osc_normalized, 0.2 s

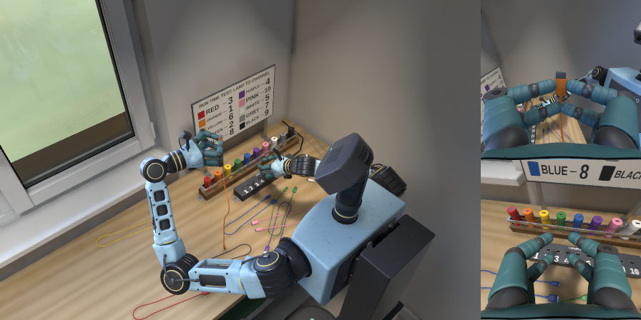R 532 -149 150, 83 15 -53, 18 -98 0, 21, tips 19 -19 131, 19 18 131, -19 18 131, -19 -18 131. L 422 117 508, -19 -98 0, -98 19 0, 10, tips 19 13 108, 19 -13 108, -19 -6 109, -19 6 109. Base. Camera -286 624 1294, 56 -44 -70, -64 -77 -2

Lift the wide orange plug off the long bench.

[-0.114, 0.108, -0.042, -0.033, 0.034, 0.269, 0.62, 0.000, 0.000, 0.000, 0.000, 0.000, 0.000, 0.000, 0.000, 0.000, 0.000, 0.000, 0.000, 0.035, 0.194, -0.057, 0.000, 0.000, 0.000, 1.00, 0.000, 0.000, 0.000, 0.000, 0.000, 0.000, 0.000, 0.000, 0.000, 0.000, 0.000, 0.000, 0.000, 0.000, 0.000]
